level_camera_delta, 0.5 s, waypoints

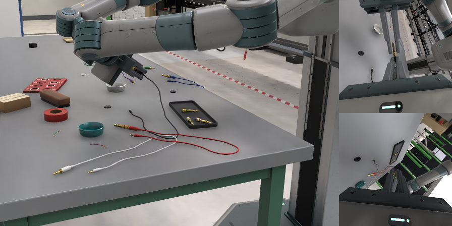R -103 271 1219, 75 38 -55, 59 -76 28, 14. L -77 283 1190, 34 46 82, 55 -80 22, 7. Base. Camera 387, 0 32 95, 100 -1 0

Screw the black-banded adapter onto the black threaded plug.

R500500499394445579500 L499499500499501500493 B500501500
